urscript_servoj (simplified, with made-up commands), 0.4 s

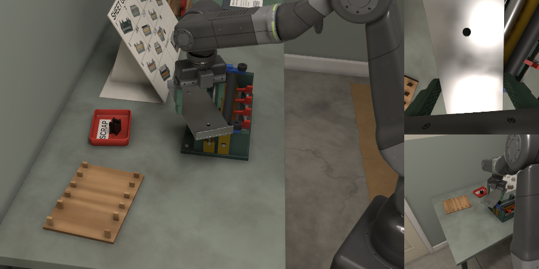R joints -12 37 74 1 70 45, 599 51 145, -1 1 -100, -56 -83 -1, 89. Torso joints 438. Base. Camera 2 912 901, 44 -64 -63, -80 -59 5
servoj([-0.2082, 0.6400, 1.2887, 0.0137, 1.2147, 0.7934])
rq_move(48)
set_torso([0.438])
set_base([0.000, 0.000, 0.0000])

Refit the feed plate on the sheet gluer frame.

servoj([-0.0435, 0.7706, 1.0771, 0.0060, 1.2957, 0.9988])
rq_move(71)
set_base([0.000, 0.000, 0.0003])
